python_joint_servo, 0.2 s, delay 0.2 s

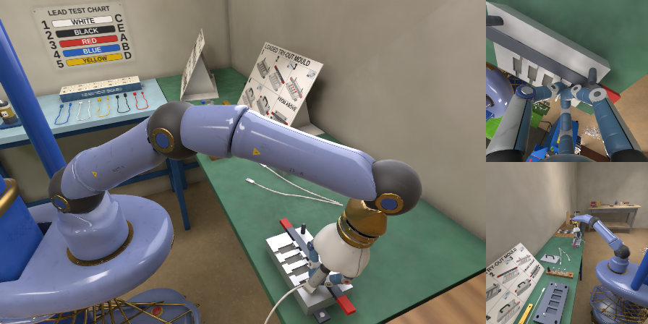R joints 23 52 -8 51 6 94 50, 541 -239 42, -25 14 -96, 15 -97 -18, 4, tips 0 -12 143, -3 -1 136, -14 5 145. Torso joints 427. Base. Camera 386 -556 532, 7 83 -55, 99 -11 -4
arm.servo_j([0.401, 0.908, -0.147, 0.886, 0.113, 1.648, 0.877])
arm.gripper.move(0.004)
arm.move_thumb(0.000, -0.012, 0.143)
arm.move_index(-0.003, -0.001, 0.136)
arm.move_middle(-0.014, 0.005, 0.145)
torso.move(0.427)
base.move(0.000, 0.000, 0.000)

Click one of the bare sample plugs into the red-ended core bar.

arm.servo_j([0.402, 0.911, -0.145, 0.879, 0.119, 1.642, 0.882])
arm.gripper.move(0.018)
arm.move_thumb(0.000, -0.022, 0.142)
arm.move_index(-0.008, -0.004, 0.131)
arm.move_middle(-0.020, 0.009, 0.144)
